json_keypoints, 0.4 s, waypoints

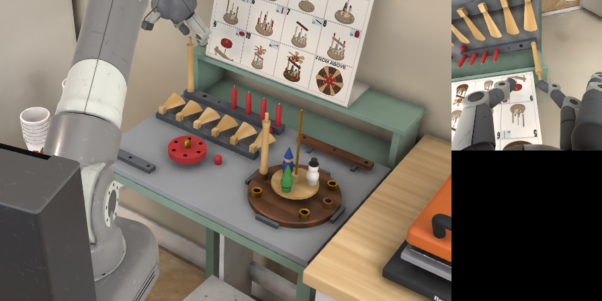R 881 150 229, 47 -16 -87, 45 89 8, 42, tips 0 -34 176, 30 123 159, 0 32 178, -30 125 157. Camera -658 -502 1095, 76 28 -59, 35 -94 2
{"arm": {"points": [824.7, 169.7, 333.0, 867.3, 122.8, 226.4, 895.1, 178.2, 231.3], "thumb": [0.0, -33.6, 175.9], "index": [30.3, 122.8, 158.8], "middle": [0.0, 31.9, 178.3], "ring": [-30.3, 124.8, 156.7]}}

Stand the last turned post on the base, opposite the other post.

{"arm": {"points": [854.9, 190.1, 320.3, 901.3, 146.0, 214.1, 925.2, 203.6, 219.1], "thumb": [0.0, -33.8, 175.8], "index": [30.3, 125.2, 156.4], "middle": [0.0, 32.2, 178.2], "ring": [-30.3, 124.9, 156.6]}}
